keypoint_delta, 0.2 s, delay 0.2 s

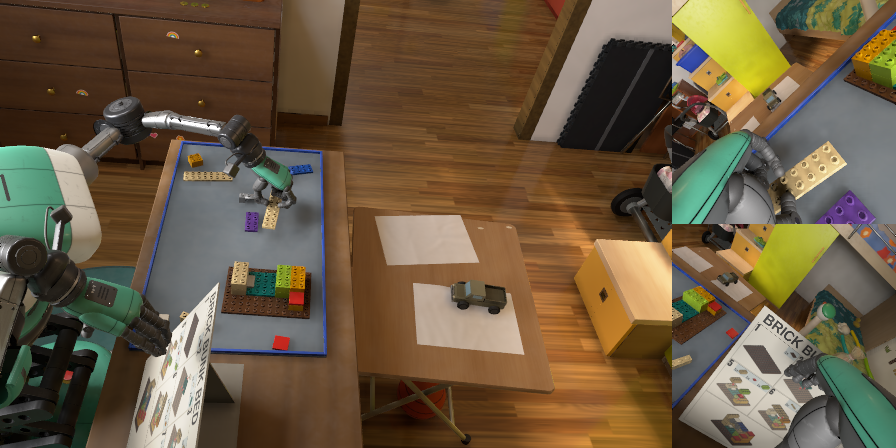R -240 789 504, 0 100 0, 100 0 3, 96, tips 15 -12 123, 21 106 124, 4 106 125, -13 107 122, -28 104 102. L -40 995 1030, -1 100 0, -99 -1 13, 11, tips 18 -28 107, 18 -63 108, 7 -45 62, -10 -42 56, -22 -42 51. Base. Camera 1821, 8 71 70, 99 -11 0

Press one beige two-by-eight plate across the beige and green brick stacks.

R500500500 L501485455511500506486500498t500493496i502509495m500500500r500500500l500500500 B500500500
